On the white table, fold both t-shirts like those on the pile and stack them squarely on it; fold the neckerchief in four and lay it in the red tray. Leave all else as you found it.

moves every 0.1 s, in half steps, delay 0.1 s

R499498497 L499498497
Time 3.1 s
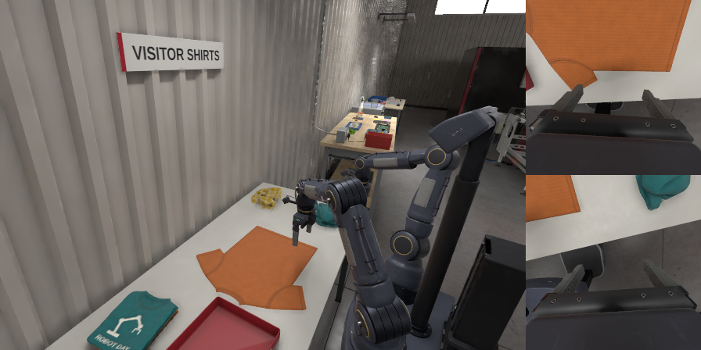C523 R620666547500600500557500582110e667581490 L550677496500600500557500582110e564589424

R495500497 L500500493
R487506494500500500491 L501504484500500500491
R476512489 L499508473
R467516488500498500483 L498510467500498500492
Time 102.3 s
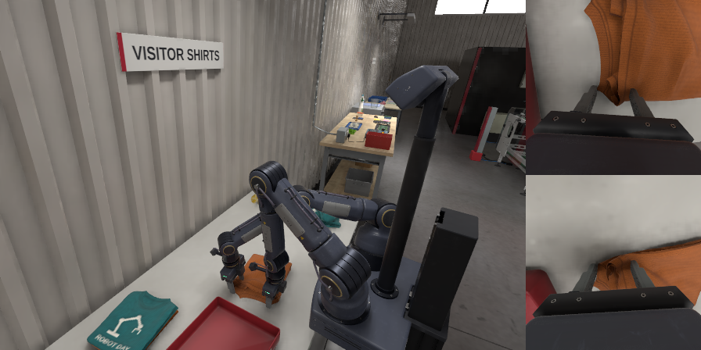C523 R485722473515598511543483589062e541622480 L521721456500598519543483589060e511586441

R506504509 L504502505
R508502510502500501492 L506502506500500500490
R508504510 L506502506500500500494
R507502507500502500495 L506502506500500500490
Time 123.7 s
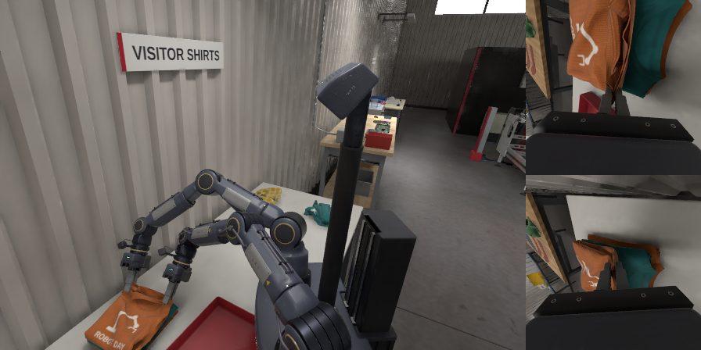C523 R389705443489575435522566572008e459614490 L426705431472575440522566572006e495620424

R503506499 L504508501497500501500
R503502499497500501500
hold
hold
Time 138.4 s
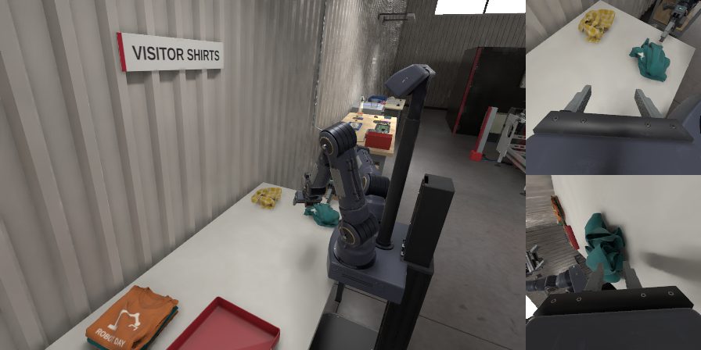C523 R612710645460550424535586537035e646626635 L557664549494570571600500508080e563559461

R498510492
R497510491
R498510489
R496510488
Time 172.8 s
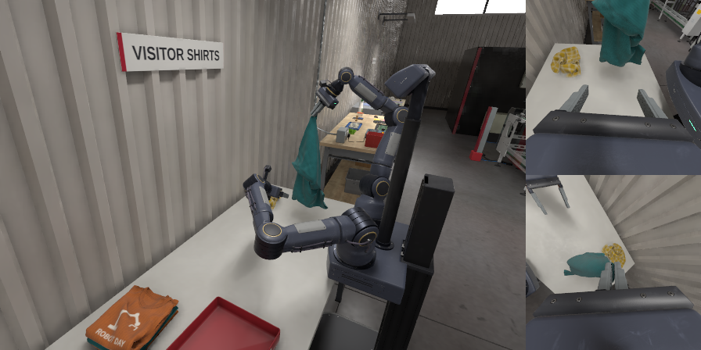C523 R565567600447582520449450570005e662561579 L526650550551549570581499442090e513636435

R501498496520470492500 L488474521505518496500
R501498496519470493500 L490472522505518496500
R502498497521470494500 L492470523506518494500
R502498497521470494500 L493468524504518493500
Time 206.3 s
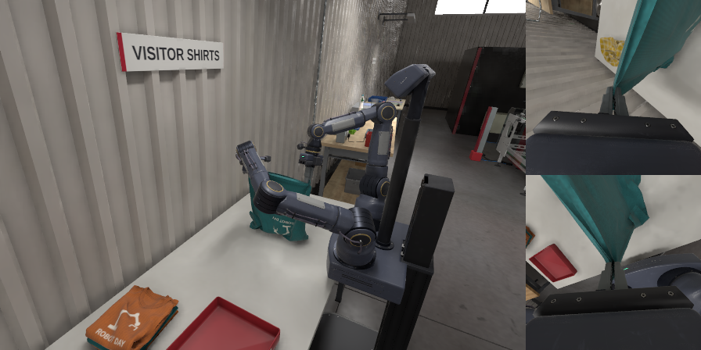C523 R557635541489597477577523559004e637555568 L493635574509568573485574434003e513611458

R488528471 L488528471497500501500
R489524473 L489526473497500501500
R491522477 L491522477497500501500
R494518479497500501500 L493518481
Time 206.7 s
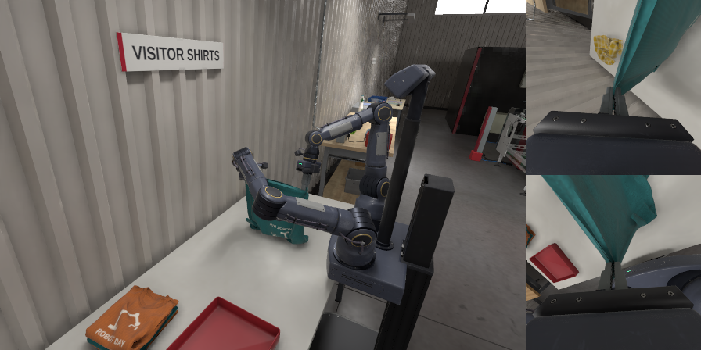C523 R554641535488596476577524559004e632555564 L490641568509569572485572433003e513614454

R497514486 L496512485499500502500
R498508492 L497508491
R501504496 L499504494
hold
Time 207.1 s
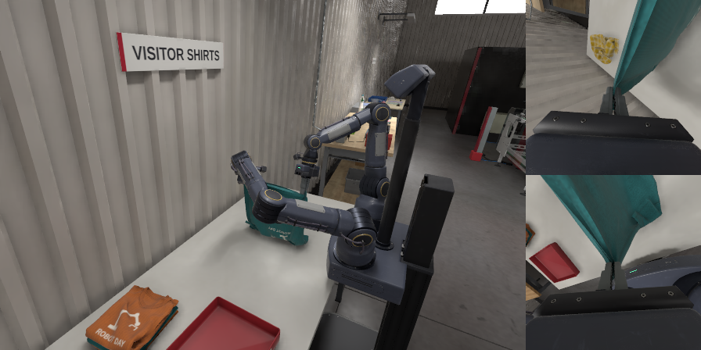C523 R553643533488596475577525559004e630555563 L489643565509569572484572432003e513615452

hold
R503498499
hold
hold
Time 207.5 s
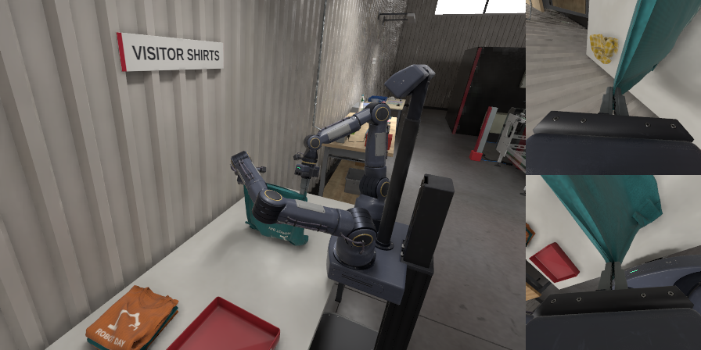C523 R553643533488596475577525559004e630555563 L489643565509569571484572432003e513615452

L503498502
R503498502 L504498505
hold
hold
hold
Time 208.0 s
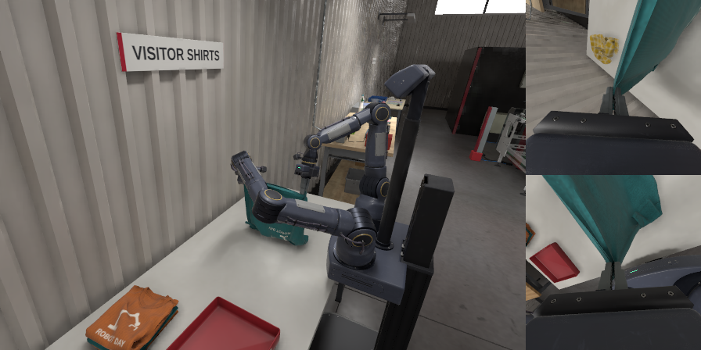C523 R553643533488596475577525559004e630555563 L489643566509569571484572432003e513615452

hold
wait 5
R501504496 L501502496
R499508490 L498506489
R496514485 L494512484500498500500
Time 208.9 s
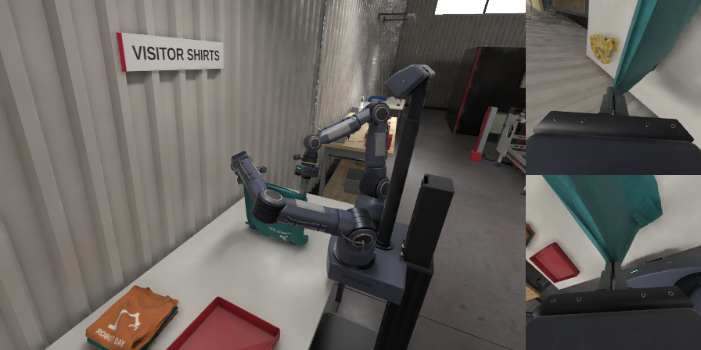C523 R552644533488596475577525559004e630555563 L489644565509569571484572432003e513615451

R493516481 L493516481
R493520478 L491520477
R491526474 L489524473498498499500
R487530470 L487528470
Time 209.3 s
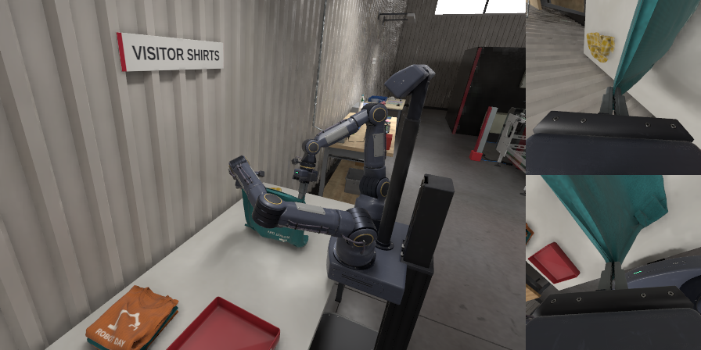C523 R550650527488596475577525559004e625556560 L486649559508570571486571431003e513617447

R484534466499500502500 L484534466499500497500
R484536463 L484536463
R484538463 L482538462501498498500e500532471
R482538462 L482538462e502530472
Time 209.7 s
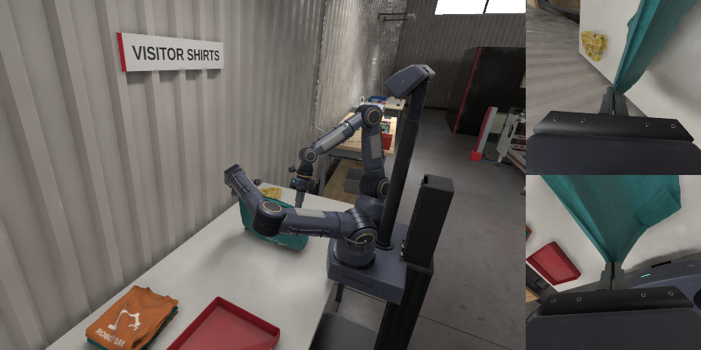C523 R546657520487596475577525559004e616557554 L482656552509569571487572432003e513623441

R483538460 L483538460498498499500e502528475
R483538460499500502500 L483538460498498499500
R484538463 L482536462501498498500
R484540463497500501500 L482540462501498498500
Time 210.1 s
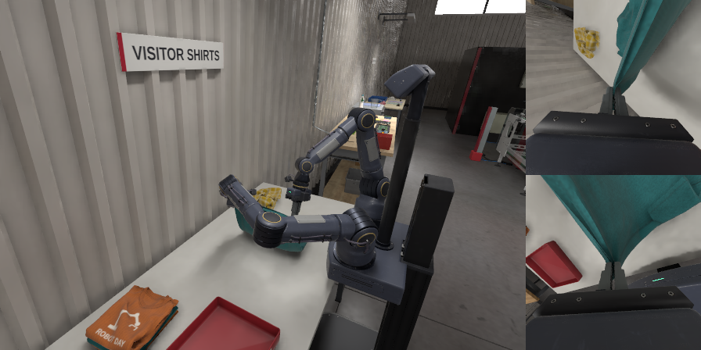C523 R542665512487596475577526559004e608560547 L478665544509569572489572432003e514629435

R484538463 L482538462499498497500
R484538463498500503500 L484538463499498497500
R485540461498500503500 L483538460
R483538460496500502500 L483538460498498499500
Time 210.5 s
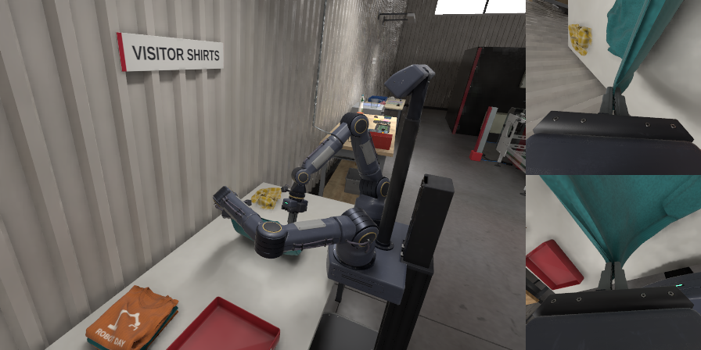C523 R538674503486595473576527558004e599565541 L474674535509569572491572431003e515634430

R482538462 L484538463499496497500
R484540463497500501500 L482540462
R484538463496500502500 L482540462501498498500
R482538462 L482540462499498497500
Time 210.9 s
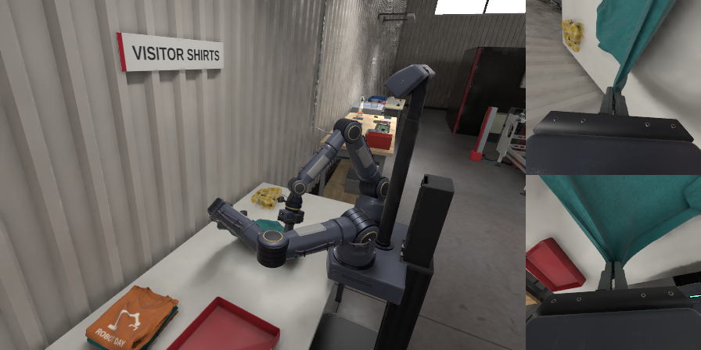C523 R533683495486595471576529558004e591571536 L470682527509569572494572431003e517639426

R484540463 L484538463
R484540463497500501500 L484540463498498499500e506530492
R484538463496500502500 L484538463499496497500e509534489
R484540466 L484538466e508530491
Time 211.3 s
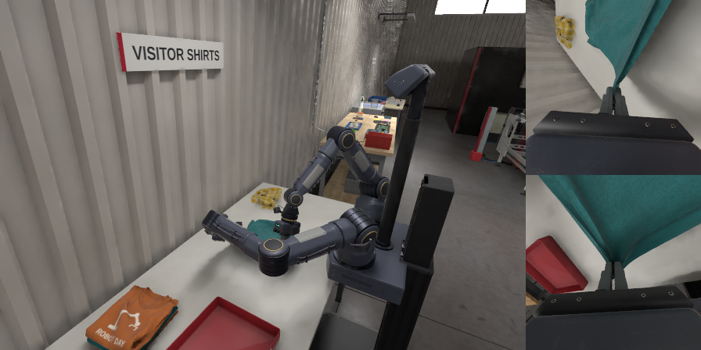C523 R529691487485594470576530557004e584578530 L466691519509569572496572431003e518645424

R486540464 L483540465499496497500
R486540464 L484540466
R484538466 L484536466499496497500
R486540467 L486540464
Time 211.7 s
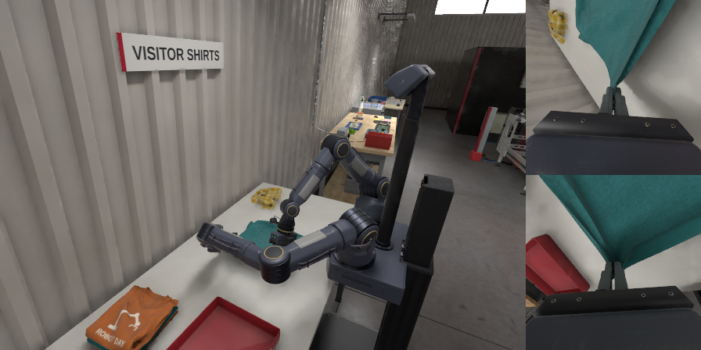C523 R525701479485594470576531557004e579587524 L462700511509569572499572431003e519650423

R486538467 L486540467499498497500
R486540467 L487540470499498497500
R487538470 L486538471
R489534473 L489536473500498500500
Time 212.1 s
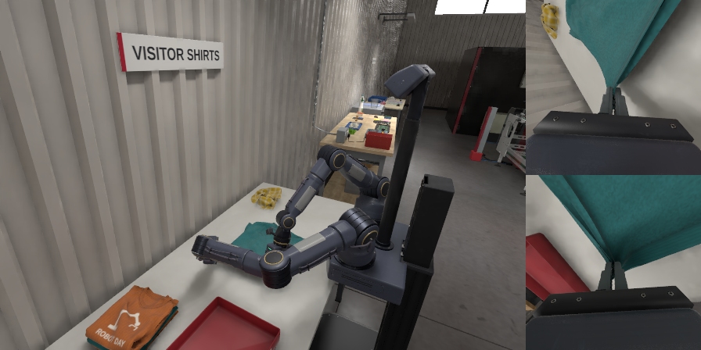C523 R522710472485594470576531557004e575596518 L458709504509569572502572431003e520655423

R491532477 L491530477
R492528483 L492526480
R496524485 L494522484
R496516488 L495516489
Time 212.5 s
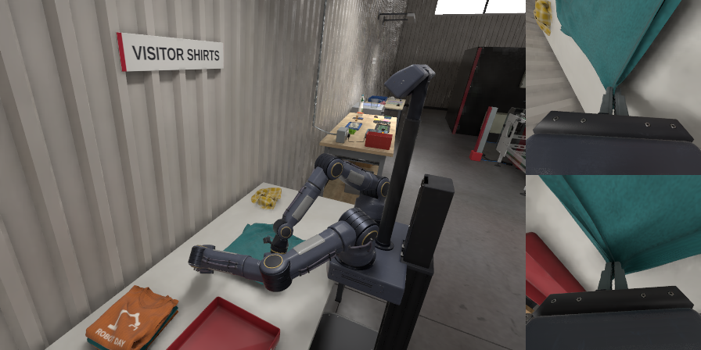C523 R520716468485594470576531557004e573602514 L456715499509569572502572431003e520658424

R498512492 L498512492
R499506497 L501506496
hold
L502498501
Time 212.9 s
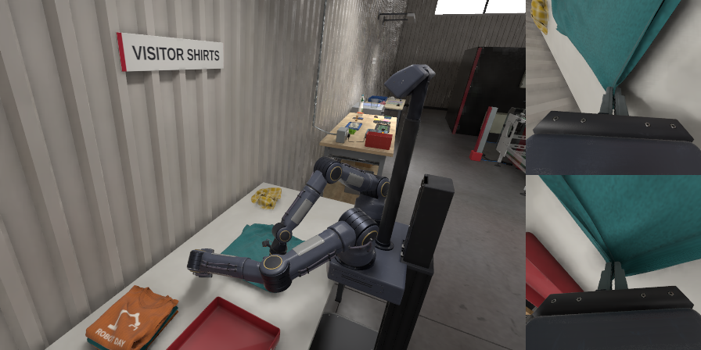C523 R519718467485594470576531557004e573605513 L455717498509569572502572431003e520659425

hold
R503498499
hold
R503500499502500501504 L502496501498500499506
R502500501503500499500
R502500501503500499510 L502496501499500502511
R503500499 L503498499
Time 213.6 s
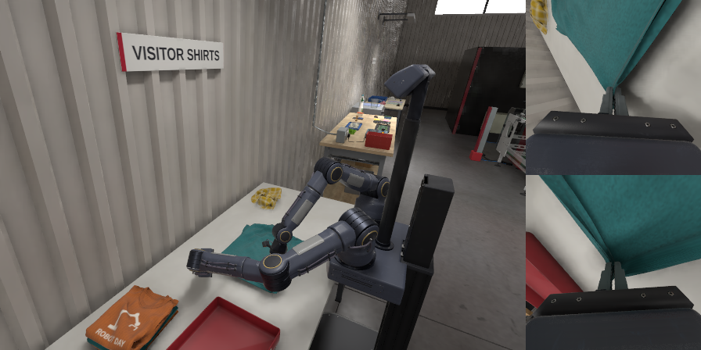C523 R519718467485594471576530558013e573605512 L455717498509569572502572430013e520659425

R503500499503502499509 L502496497497500501508
R501500498504502498500 L502496497497500501500
R501500498504500498500 L501496498496500502500
R499500497505500496500 L501498496494500501500
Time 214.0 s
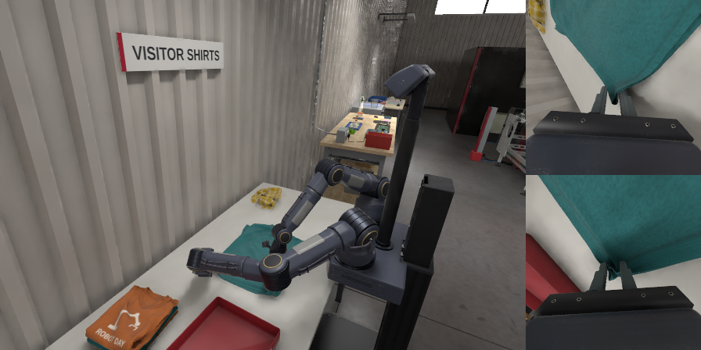C523 R519719466486595473577528558023e574606510 L455717498509570571502571429022e520658425

R499498494508500496500 L499498494492500502500
R496498488509500497500 L498498489491502503500
R493500481511500495500 L496496485488502504500
R491500477511500495500 L495498482486502503500
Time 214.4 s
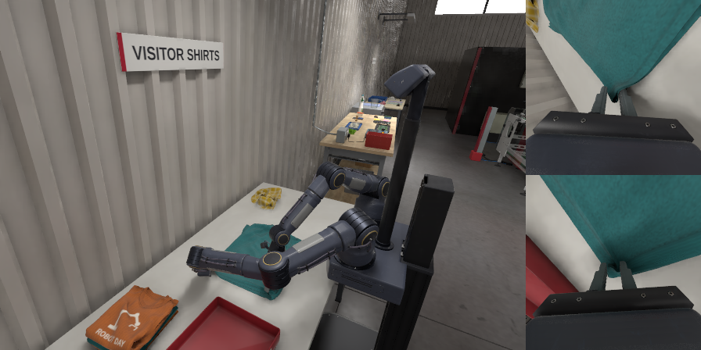C523 R518719464489597479578522559023e576610505 L454717496508575566500566425022e519655425

R489498476511500495500 L492500480486502503500
R489498476511500495500 L492500480488502504500
R490500479511500495500 L493498481488504504500
R494500484511500495500 L494498484486504503500
